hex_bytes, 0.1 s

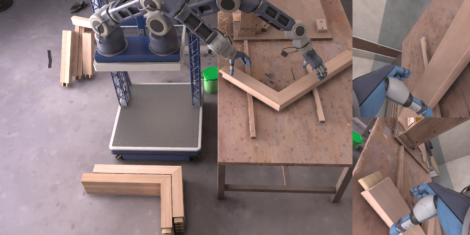R 203 1149 1301, 16 97 -18, 74 0 68, 81, tips 13 -10 103, 18 89 104, 3 90 105, -11 90 102. L 528 1150 1246, 23 96 16, -57 0 82, 81, tips 13 10 103, 18 -89 104, 3 -89 105, -11 -90 102. Camera 2042, -6 75 66, 100 8 0

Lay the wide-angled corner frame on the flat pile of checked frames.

81D7FB89E8008008000008008008008008008008008008008008008008327FC89D800800800000800800800800800800800800800800800800
